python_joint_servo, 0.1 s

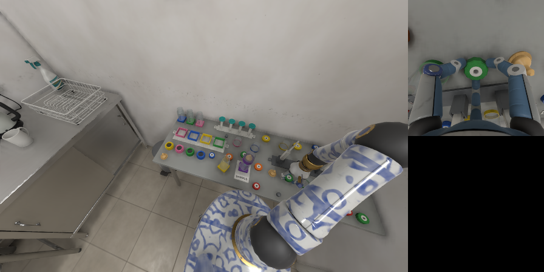R joints 34 44 6 113 -9 24 -72, 425 -205 818, -1 1 -100, 64 77 0, 44, tips 0 -30 147, 25 15 147, -27 15 147. Torso joints 576. Base. Camera 10 174 1592, 56 19 -80, 32 -95 0
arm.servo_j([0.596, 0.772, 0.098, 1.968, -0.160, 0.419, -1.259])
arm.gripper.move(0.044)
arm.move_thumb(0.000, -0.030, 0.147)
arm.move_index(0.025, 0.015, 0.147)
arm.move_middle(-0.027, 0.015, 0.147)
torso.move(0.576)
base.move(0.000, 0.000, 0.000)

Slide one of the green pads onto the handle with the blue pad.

arm.servo_j([0.596, 0.772, 0.098, 1.969, -0.160, 0.418, -1.259])
arm.gripper.move(0.028)
arm.move_thumb(0.000, -0.027, 0.146)
arm.move_index(0.021, 0.012, 0.147)
arm.move_middle(-0.023, 0.014, 0.147)
